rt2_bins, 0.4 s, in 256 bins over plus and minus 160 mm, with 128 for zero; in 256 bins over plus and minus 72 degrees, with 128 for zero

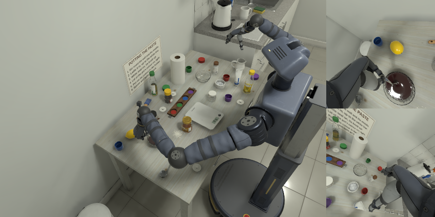R 440 -440 1108, 0 0 -100, 98 -21 0, 96, tips 15 -12 123, 21 106 124, 4 106 125, -13 107 122, -28 104 102. L 604 335 870, -21 -37 -90, -55 -72 43, 0, tips 16 -40 123, 17 -50 125, 7 -45 63, -10 -43 56, -22 -42 51. Base. Camera -18 872 1957, 45 -51 -73, -80 -59 -7

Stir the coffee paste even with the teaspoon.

0 128 128 128 128 128 128 0 128 128 128 128 128 128 128 128 128 128 128 128 128 128 128 125 149 109 119 140 142 255 128 128 128 128 128 128 128 128 128 128 128 128 128 128 128 128 128 128
